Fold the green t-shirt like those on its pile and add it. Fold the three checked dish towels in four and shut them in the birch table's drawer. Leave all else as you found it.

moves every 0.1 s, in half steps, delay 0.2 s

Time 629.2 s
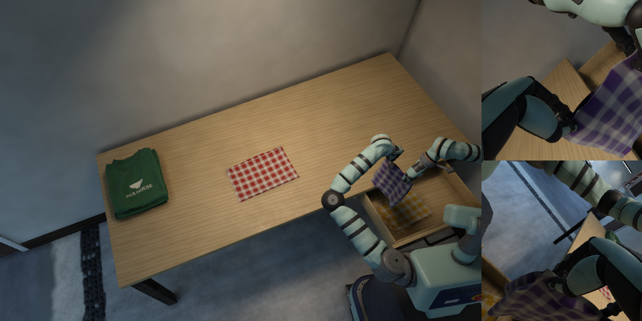C559 R652838410499600499408498461000t513529604i518541605m505542605e741819412 L641838437502600501411502455000t514476604i518464603m504464604e568820382

hold
hold
hold
hold
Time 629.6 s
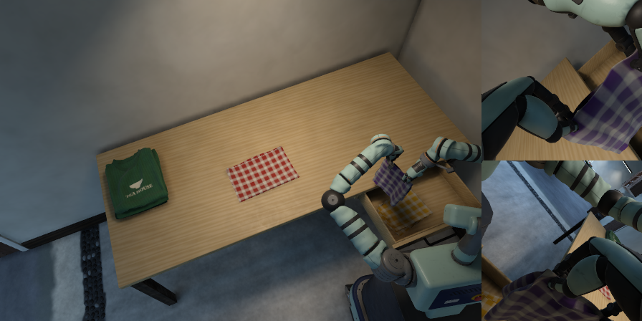C559 R652838410499600499408498461000t513529604i518541605m505542605e741819412 L641838437502600501411502455000t514476604i518464603m504464604e568820382

hold
hold
R500498494 L499498493
R487498476 L487498476
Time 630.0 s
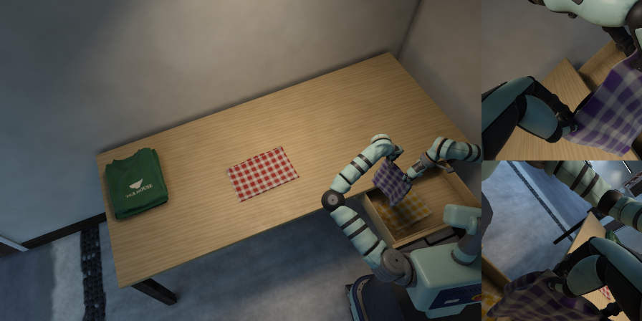C559 R652838410499600499408498461000t513529604i518541605m505542605e741819412 L641838437502600501411502455000t514476604i518464603m504464604e568820382

R474500458500502500500 L477500458500502500500
R471502449 L470504451500504500500
R470506451 L470504451500504500500
R473508456 L473508456
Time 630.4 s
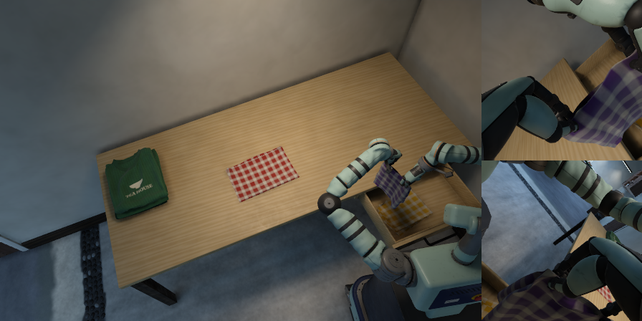C559 R646839402499600500407499462000t513529604i518541605m505542605e737818413 L636840429502600501410502456000t514476604i518464603m504464604e562821377

R476508459499502501500 L476508459499504501500
R477510463 L477510463
R479510465500502500500 L477510466500502500500
R479512468 L477510469500502500500
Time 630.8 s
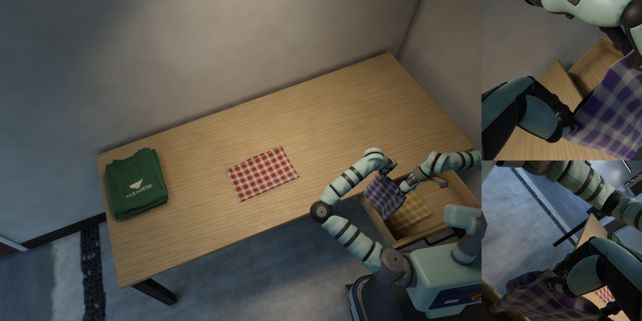C559 R641842395499600499407498463000t513529604i518541605m505542605e732818413 L631842421501600501409502458000t514476604i518464603m504464604e555822370

R479514470 L479514470
R479516473 L480516475
R479518476 L479518476
R480522478 L480522478
